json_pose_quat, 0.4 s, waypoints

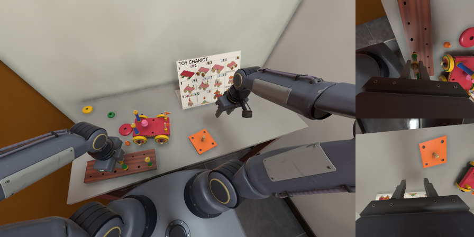R 333 -333 173, 14 1 -99, -1 100 1, 47. L 261 156 129, 0 0 -100, 94 -35 0, 20. Base. Camera 40 -21 669, 54 -17 -82, -29 -96 0
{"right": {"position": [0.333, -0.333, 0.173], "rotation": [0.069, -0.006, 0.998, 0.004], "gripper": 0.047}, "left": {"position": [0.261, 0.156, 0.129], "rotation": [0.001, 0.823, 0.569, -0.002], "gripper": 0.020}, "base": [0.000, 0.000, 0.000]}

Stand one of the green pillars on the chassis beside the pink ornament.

{"left": {"position": [0.323, 0.107, 0.204], "rotation": [0.001, 0.810, 0.586, -0.001], "gripper": 0.000}}
